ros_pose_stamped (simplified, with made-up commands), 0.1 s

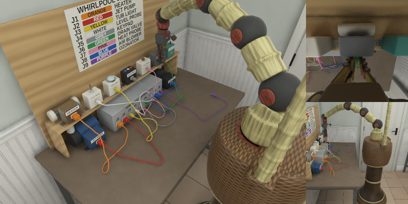R 739 -328 1084, -2 -1 -100, 4 -100 1, 12. Base. Camera 1 693 1777, 48 -60 -64, -78 -62 -1
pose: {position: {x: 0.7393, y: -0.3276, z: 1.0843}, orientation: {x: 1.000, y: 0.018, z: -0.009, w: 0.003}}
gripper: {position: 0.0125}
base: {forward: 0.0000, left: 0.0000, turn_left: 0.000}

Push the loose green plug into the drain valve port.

pose: {position: {x: 0.7385, y: -0.3284, z: 1.0838}, orientation: {x: 1.000, y: 0.017, z: -0.003, w: 0.005}}
gripper: {position: 0.0000}
base: {forward: 0.0001, left: 0.0000, turn_left: 0.000}
